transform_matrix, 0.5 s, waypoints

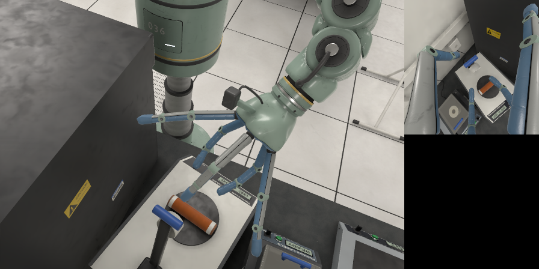R 592 303 471, 55 -40 -74, -75 16 -64, 97, tips 0 -55 192, 139 -45 165, 32 44 192, -32 44 192, -132 -43 172. Camera 807 348 954, -54 -14 -83, -38 92 9
matrix: -0.371 -0.751 0.547 0.592 -0.904 0.158 -0.396 0.303 0.211 -0.641 -0.738 0.471; gripper: 0.097; thumb: 0.000 -0.055 0.192; index: 0.139 -0.045 0.165; middle: 0.032 0.044 0.192; ring: -0.032 0.044 0.192; little: -0.132 -0.043 0.172

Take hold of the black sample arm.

matrix: -0.364 -0.752 0.549 0.612 -0.907 0.152 -0.393 0.290 0.212 -0.641 -0.738 0.445; gripper: 0.064; thumb: 0.000 -0.037 0.192; index: 0.138 -0.045 0.165; middle: 0.022 0.030 0.192; ring: -0.022 0.030 0.192; little: -0.139 -0.045 0.166
